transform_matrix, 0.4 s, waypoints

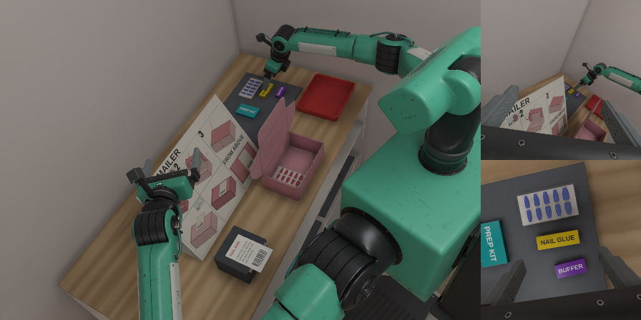R 835 -296 87, 30 10 -95, 30 -96 0, 97. L 519 298 446, 71 -67 -21, -64 -75 18, 110. Base. Camera -123 524 1232, 52 -33 -79, -67 -73 -14
right matrix: 0.906 0.296 0.302 0.835 0.280 -0.955 0.096 -0.296 0.316 -0.002 -0.949 0.087; gripper: 0.097
left matrix: 0.282 -0.641 0.714 0.519 -0.008 -0.746 -0.666 0.298 0.960 0.182 -0.215 0.446; gripper: 0.110
base: 0.000 0.000 0.000

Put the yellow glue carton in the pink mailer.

right matrix: 0.906 0.294 0.305 0.855 0.279 -0.956 0.094 -0.288 0.319 0.000 -0.948 0.043
left matrix: 0.280 -0.641 0.714 0.519 -0.008 -0.746 -0.666 0.299 0.960 0.181 -0.214 0.445
